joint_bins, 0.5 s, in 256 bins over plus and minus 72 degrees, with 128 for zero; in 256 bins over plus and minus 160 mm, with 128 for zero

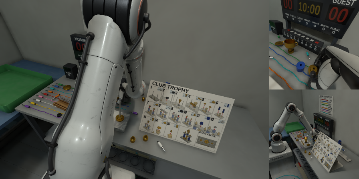R joints 2 29 123 103 30 -116, 617 125 31, -3 37 -93, 99 16 4, 12, tips 25 42 155, 25 89 157, 9 62 95, -14 58 85, -30 58 77. Torso joints 574. Base. Camera 17 -106 634, 77 16 -62, 27 -96 8

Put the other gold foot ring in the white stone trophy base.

127 101 129 73 125 190 0 129 130 127 128 126 127 128 129 125 128 130 125 127 129 126 128 128 128 128
